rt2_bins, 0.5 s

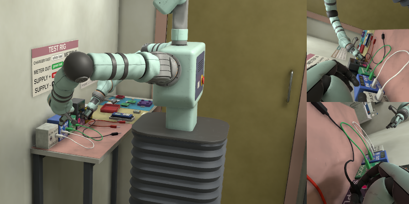R 480 -197 38, 39 8 -92, 0 100 9, 3, tips 15 28 91, 16 48 92, 5 37 53. L 430 155 133, 42 -30 -86, 8 95 -30, 8, tips 15 -25 91, 15 -54 92, 6 -36 62. Base. Camera -278 1605 651, 22 -94 -25, -97 -24 6

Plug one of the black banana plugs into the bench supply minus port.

0 126 128 128 128 128 128 238 126 112 136 125 143 137 128 128 128 128 128 128 128 128 128 230 128 128 128 128 128 128 128 128 128 128 128 128
